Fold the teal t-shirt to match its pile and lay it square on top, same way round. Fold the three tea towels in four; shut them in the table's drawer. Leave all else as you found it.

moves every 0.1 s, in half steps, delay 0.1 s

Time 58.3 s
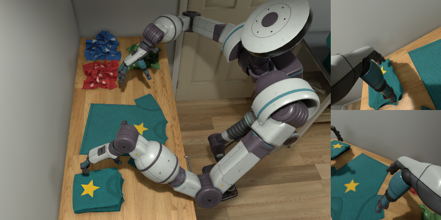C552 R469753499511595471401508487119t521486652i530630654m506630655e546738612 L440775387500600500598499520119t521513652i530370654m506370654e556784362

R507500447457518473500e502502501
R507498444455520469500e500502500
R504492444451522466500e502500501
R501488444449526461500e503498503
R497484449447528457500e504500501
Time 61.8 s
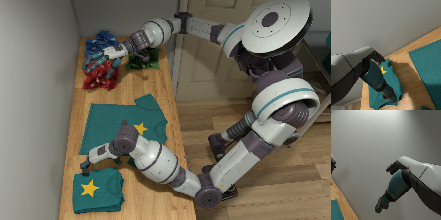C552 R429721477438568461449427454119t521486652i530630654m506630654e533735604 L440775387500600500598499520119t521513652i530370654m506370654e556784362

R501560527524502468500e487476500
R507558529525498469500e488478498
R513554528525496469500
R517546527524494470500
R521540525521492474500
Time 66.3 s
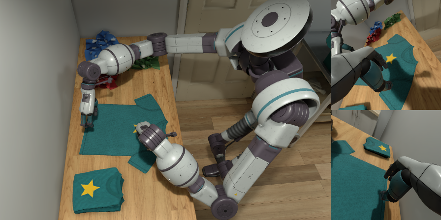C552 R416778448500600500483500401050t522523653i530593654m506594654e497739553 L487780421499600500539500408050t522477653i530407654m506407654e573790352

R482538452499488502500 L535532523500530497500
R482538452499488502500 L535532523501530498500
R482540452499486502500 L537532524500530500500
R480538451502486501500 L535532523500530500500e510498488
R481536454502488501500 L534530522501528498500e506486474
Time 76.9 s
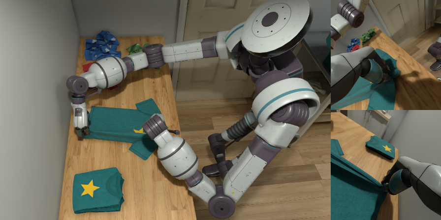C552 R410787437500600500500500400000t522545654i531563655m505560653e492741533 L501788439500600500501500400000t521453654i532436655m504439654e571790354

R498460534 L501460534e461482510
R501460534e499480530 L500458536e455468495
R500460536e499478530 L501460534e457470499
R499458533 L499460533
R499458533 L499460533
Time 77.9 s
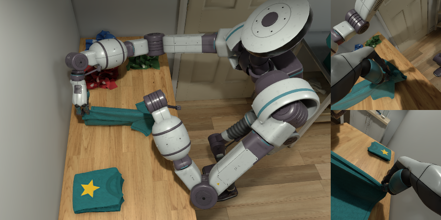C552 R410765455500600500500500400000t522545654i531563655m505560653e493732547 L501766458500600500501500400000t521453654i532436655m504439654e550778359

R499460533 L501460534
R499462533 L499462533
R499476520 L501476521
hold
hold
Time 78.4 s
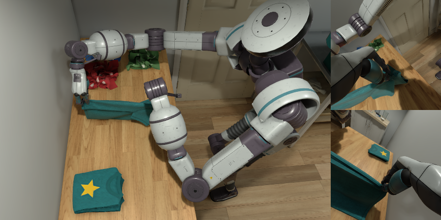C552 R409756463501600500500500400000t522545654i531563655m505560653e493728552 L501757466500600500501500400000t521453654i532436655m504439654e542772365

hold
R500500500
hold
R500500503 L500500503
L502500504
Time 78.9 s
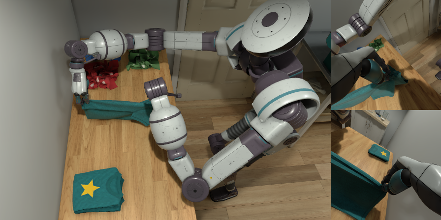C552 R410756463501600500500500400000t522545654i531563655m505560653e493728552 L501757465500600500501500400000t521453654i532436655m504439654e542772365

hold
hold
hold
hold
hold
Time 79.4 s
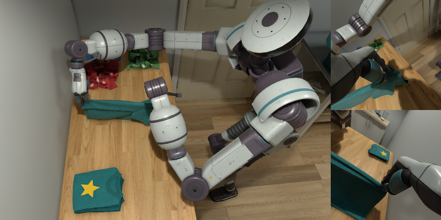C552 R410756463501600500500500400000t522545654i531563655m505560653e493728552 L501757466500600500501500400000t521453654i532436655m504439654e542772365

hold
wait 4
R500502500 L501500498
R500510497 L501510496
R499520494 L498520493
R501526493499498502500 L499526492
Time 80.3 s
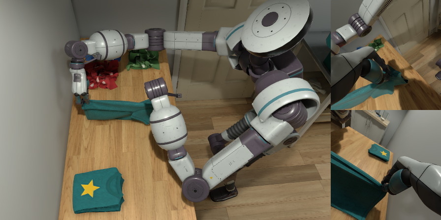C552 R410757463501600500500500400000t522545654i531563655m505560653e493729552 L501758465500600500501500400000t521453654i532436655m504439654e542773365

R499526492 L499526489500502500500
R500526484 L500526484
R500526477 L500526477
R501526470502500501500e496504486 L500526472
R501526470 L501526470
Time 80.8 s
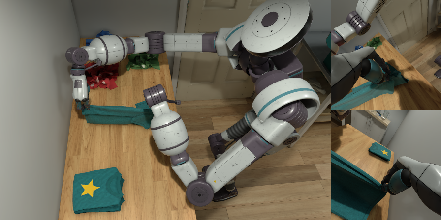C552 R410763460500600499501499400000t522545654i531563655m505560653e493732550 L501764462500600500500500400000t521453654i532436655m504439654e547776361

R501526470 L501526470
R500526472 L500524472
R499526473 L500526472
R500526472 L500526472
R503526471 L501526473
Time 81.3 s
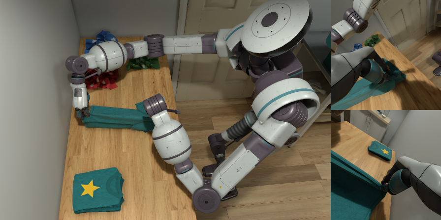C552 R410770452500600500501500400000t522545654i531563655m505560653e492734545 L501771455500600500500500400000t521453654i532436655m504439654e554778355

R501526473 L500524472
R500526472 L500526472
R500528472 L500526472
R500526472 L501526470
R500526472 L503526471
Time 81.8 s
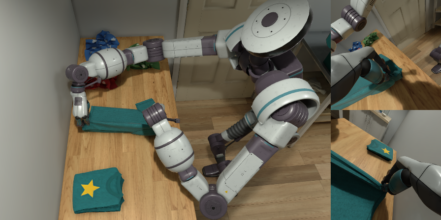C552 R410777444500600500501500400000t522545654i531563655m505560653e492737540 L501778447500600500500500400000t521453654i532436655m504439654e560780349

R501524470 L501526473
R500526472 L500526472
R499526473 L500526472
R500526472 L500526472
R501526473 L500526472
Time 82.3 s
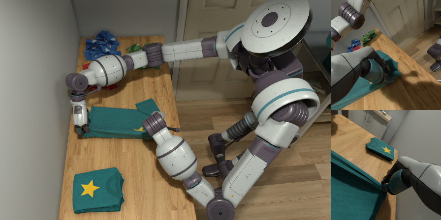C552 R410783438500600500501500400000t522545654i531563655m505560653e492740534 L501784440500600500500500400000t521453654i532436655m504439654e567781344

R501526473e499504479 L500526472
R500526472e499502479 L501526470
R500526472 L501526473
R500528472 L501526473
R501524470 L500524472
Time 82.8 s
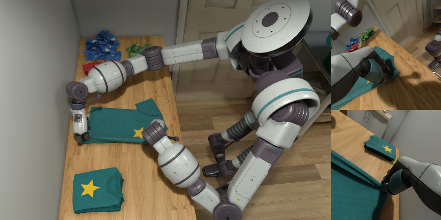C552 R410791430500600500501500400000t522545654i531563655m505560653e491741528 L501792432500600500500500400000t521453654i532436655m504439654e574781340

R500518474 L500518472
R500514474 L500512474
R500510474 L502510476
R499508476 L502510476
R500508477 L502510476
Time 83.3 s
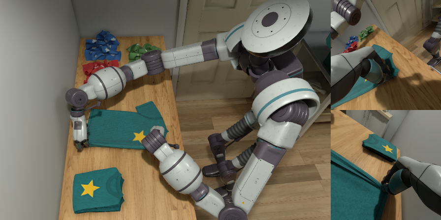C552 R410794423500600500501500400000t522545654i531563655m505560653e491743521 L501795426500600500500500400000t521453654i532436655m504439654e579781336

R500508474 L499508476
R500510474 L499510476
R500510477 L499508476
R501506486 L500506484
hold
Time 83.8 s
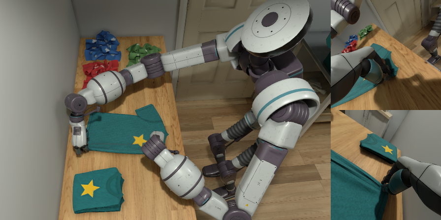C552 R410797417500600500501500400000t522545654i531563655m505560653e491743515 L501798419500600500500500400000t521453654i532436655m504439654e582780333

hold
hold
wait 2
R498500499
R497502497 L501500498
hold
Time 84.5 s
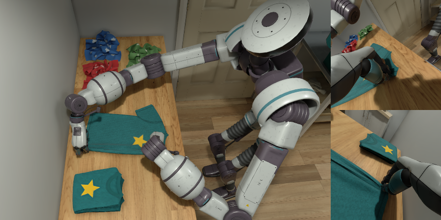C552 R410797417500600500501500400000t522545654i531563655m505560653e491743515 L501798419500600500500500400000t521453654i532436655m504439654e583780333

hold
R501500498
hold
Rt504535485i498479490m501494496 L498502499t504466485i497520490m503508495
R500500497t501516493i499496497m500507499 L498500496t502486494i498503497m502496499
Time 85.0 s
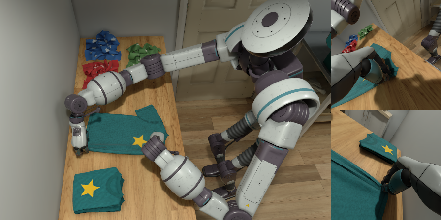C552 R410797416500600500501500400000t522545654i531563655m505560653e491743514 L501798419500600500500500400000t521453654i532435655m504439654e583780332

R499500494t500492499i500515501m500521501 L499500494t501509499i500486500m501484500
R499500492t500483500i500516499m501518501 L501500493t503519500i502486499m501480500
R499500492t500479500i500522499m501518501 L501500493t502522500i501480499m501478500
R501498493t500488500i500514499m500510500 L499500492t500513500i500488500m501488500
R501498493t500497500i500506500 L498500493t500503500i500494501m500496500
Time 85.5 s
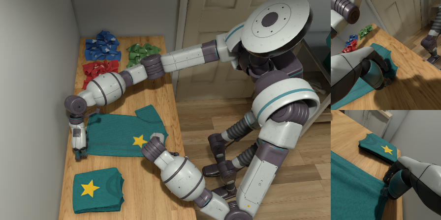C552 R410797415500600500501500400032t521530653i530584654m506583654e491743513 L501798417500600500500500400034t522470653i530416654m506414654e584779332

R501498493 L499500494
R501500493 L499500494i500501500
R501500493 L501500493
R501500493 L501500493
R499500494 L499500494
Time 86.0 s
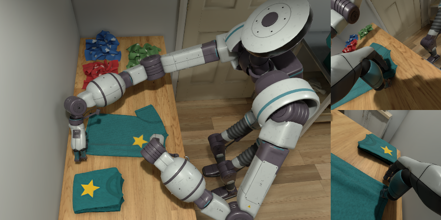C552 R410797413500600500501500400036t521530653i530586654m506586654e491743512 L501798416500600500500500400037t522471653i530414654m505413654e584779331

R498500496 L498500496
R500500497 L500500497
hold
hold
hold
R500488500t500497500i500503500m500503500 L500488500t500504500i500496500m500496500e497502503
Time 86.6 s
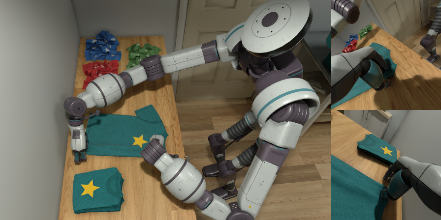C552 R410796412500600500501500400036t521530653i530586654m506586654e491743510 L501798415500600500500500400036t522471653i530414654m505413654e585779330

R498476499t500496500i500504500m500504500 L500476500
R500468497 L501468498500498500500
R500470497498500499500 L500468497
R500468497e493482505 L500468497
R499470502 L499472502
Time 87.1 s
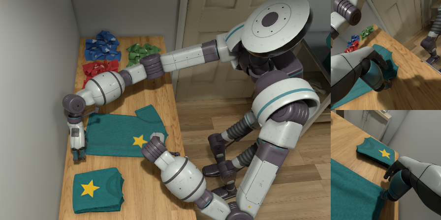C552 R410790412500600499501499400044t521526653i530590654m506590654e490741511 L501792414500600500501500400044t521474653i530410654m505409654e583778330

R500482523 L501484524
R501496547 L501494547
R500502564 L500500564
R500504567 L499500566
R500504564 L500500564
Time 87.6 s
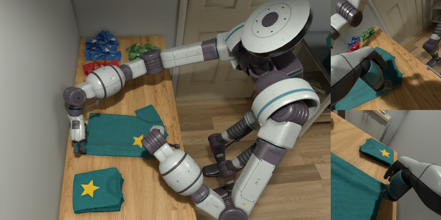C552 R410787421500600499500499400044t521526653i530590654m506590654e490740519 L501789424500600500501500400044t521475653i530410654m505409654e578778334

R500502561 L500500561
R501502562e507500552 L500500561
R500504564 L501500562
R499502566 L501500562
R501502562 L501502562
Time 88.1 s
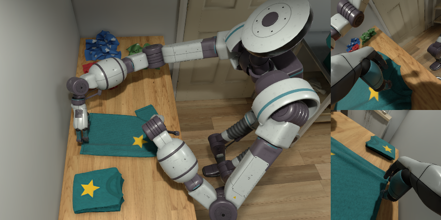C552 R410788437500600499500499400044t521526653i530590654m506590654e492741532 L501788440500600500501500400044t521475653i530410654m505409654e570781343

R500502561 L498502563
R498502563 L498500563
R500504564 L500500564
R501502560 L501500560
R500500538 L501500537
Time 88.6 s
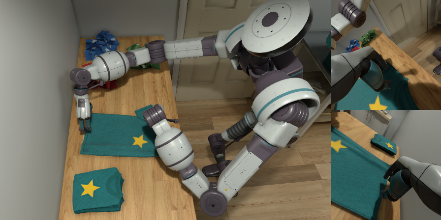C552 R410789453500600499501499400044t521526653i530590654m506590654e495743544 L500789456500600500501500400044t521475653i530410654m505409654e563784354

hold
L500500500
hold
L500500500
hold
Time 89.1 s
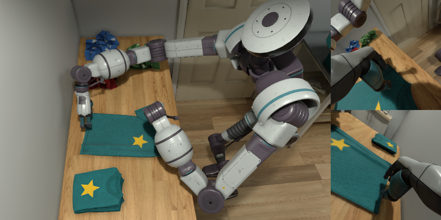C552 R410789456500600499501499400044t521526653i530590654m506590654e496743547 L501789459500600500501500400044t521475653i530410654m505409654e561785357

R500500503
L500500500
R502500501
hold
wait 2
R501512498e499498502 L501512496
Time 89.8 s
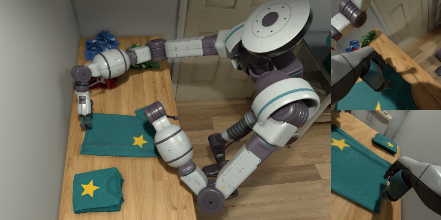C552 R410789457500600499501499400044t521526653i530590654m506590654e497743547 L501789459500600500501500400044t521475653i530410654m505409654e561785357

R501522496 L503524490
R501530496 L503534487e526516493
R502528494502500501500 L501532486
R504530495 L501534486
R504526495 L501530486500502500500
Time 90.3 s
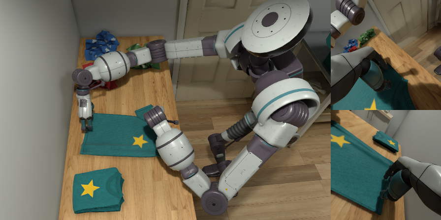C552 R410795456500600500501500400044t521526653i530590654m506590654e497744547 L501795457500600500501500400044t521475653i530410654m505409654e565787356

R501518498 L502520491
R500506500
hold
hold
hold
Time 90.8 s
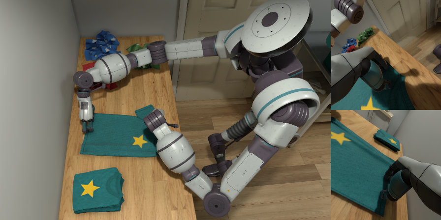C552 R411798455500600500501500400044t521526653i530590654m506590654e497746546 L501799455500600500500500400044t521475653i530410654m505409654e568788354

hold
R500500497
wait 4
R500502500 L500502500
R500506500 L500506500
R500508500 L500508500
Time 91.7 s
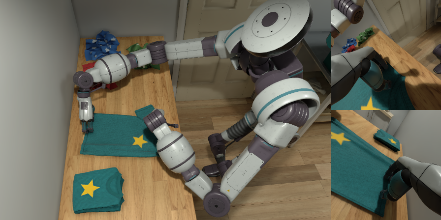C552 R411798455500600500500500400044t521526653i530590654m506590654e497746546 L501799455500600500500500400044t521475653i530410654m505409654e568788354

R500508500 L500506500
R500506500 L500506500
R500508500m500500501 L500506500
L500508500
hold
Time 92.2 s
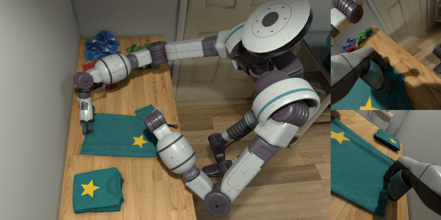C552 R411798455500600500500500400044t521526653i530590654m506590654e498747545 L501800455500600500500500400044t521475653i530410654m505410654e568788354

Rt501500500
Lt500499500
Li500499500
Ri500501501 Lm501500501
Rt501502500i500499500m500499500 Lt500498500i500501500m501501500
R501508498t500505500i500496500m500495500 L500506497t500495500i500504500m500505500
R501510496i500495500 L499506494
R499508494t500505500m500495500 L499506494i500504500m500504500
R499508494t500505500i500495500m500495500 L499506494t500496500i500504500m500504500
R499510494i500495500m500495500 L499506494t500496500i500504500m500504500
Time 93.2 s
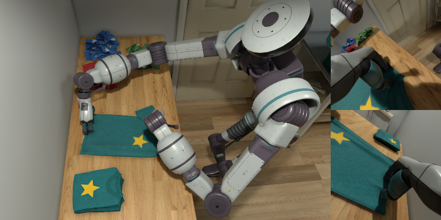C552 R411798454499600500500500400037t521529653i530586655m506585654e497747545 L501800455500600500500500400038t521472653i530413654m506414654e569788354

R499510492t500505500i500495500m500495500 L499506494i500504500m500504500
R499508492t500505500i500495500m500495500 L499506494t500496500i500504500m500504500
R499508492t500505500i500495500m500495500 L498506493t501496500i500504500m500504500
R501510493t500505500i500495500m500495500 L498506493t501496500i500504500m500504500
R501510493t500505500i500495500m500495500 L499506494t501496500i500504500m500504500
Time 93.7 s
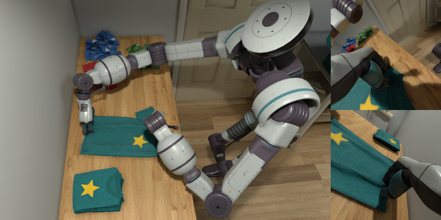C552 R411798452500600500500500400022t521535654i530578655m506577654e497747544 L502800453500600500500500400026t521467653i530420654m506420654e569788353

R499508492t500506500i500495500m500495500 L499506494t500496500i500504500m500504500
R499508492t500506500i500495500m500495500 L499506494i500504500m500504500
R499508492t500507500i500495500m500495500 L498506493t501496500i500505500m500505500
R499508492t500507499i500495500m500495500 L498506493t501496500i500505500m500505500
R499510492t500507499i500495500m500495500 L498506493i500505500m500505500
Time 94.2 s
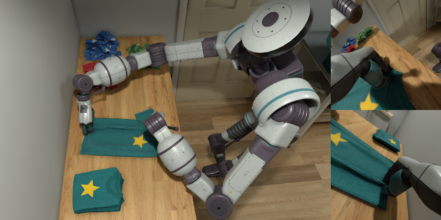C552 R411798451500600500500500400008t521541654i530570655m506569654e497747542 L502800452500600500500500400015t521461653i530426655m506426654e570788352

R499508492t500507499i500495500m500495500 L499506494t500497500i500505500m500505500
R501508493t500501500i500495500m500495500 L499508494t500497500i500505500m500505500
R501508493i500494499m500495500 L499506494t500497500i500505500m500505500
R499508494t502516495i500491496m500496498 L499506494t500496501i500506500m500505500
Rt503530489i499483492m501492495 Lt500496500i500506499m500506499
